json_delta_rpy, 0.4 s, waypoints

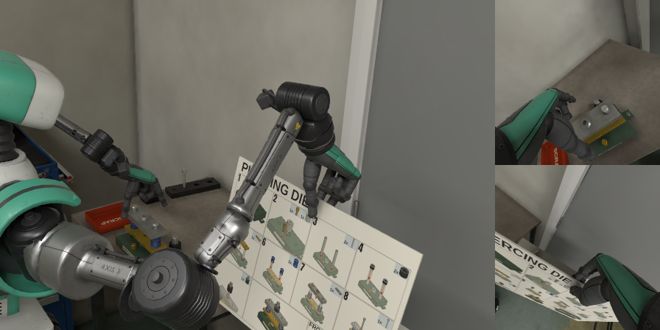R 443 -439 403, -18 -1 -98, 98 2 -18, 0, tips 16 39 124, 25 50 126, 7 51 124, -10 43 56, -22 42 51. L 419 165 132, 2 0 -100, -100 0 -2, 70, tips 15 10 124, 17 -105 124, 6 -45 83, -10 -40 66, -22 -39 59. Base. Camera -213 -1112 907, 55 73 -42, 81 -58 4

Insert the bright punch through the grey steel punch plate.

{"right": {"position": {"x": -0.5, "y": 0.4, "z": 1.8}, "thumb": {"thumb_x": 8.6, "thumb_y": 36.0, "thumb_z": -20.0}, "index": {"index_x": -8.0, "index_y": -21.0, "index_z": -11.0}, "middle": {"middle_x": -2.8, "middle_y": -14.2, "middle_z": -8.7}, "ring": {"ring_x": -0.4, "ring_y": -0.5, "ring_z": -0.2}, "little": {"little_x": 0.7, "little_y": -0.8, "little_z": 0.7}}, "left": {"position": {"x": 0.3, "y": 0.9, "z": 1.7}, "thumb": {"thumb_x": 0.0, "thumb_y": 2.0, "thumb_z": 0.2}, "index": {"index_x": -1.2, "index_y": -1.5, "index_z": -0.9}, "middle": {"middle_x": 0.2, "middle_y": 1.2, "middle_z": -8.6}, "ring": {"ring_x": 0.0, "ring_y": 0.0, "ring_z": 0.2}, "little": {"little_x": 0.3, "little_y": 0.0, "little_z": 0.0}}, "base": {"forward": 0.1, "left": 0.1, "turn_left": 0.0}}
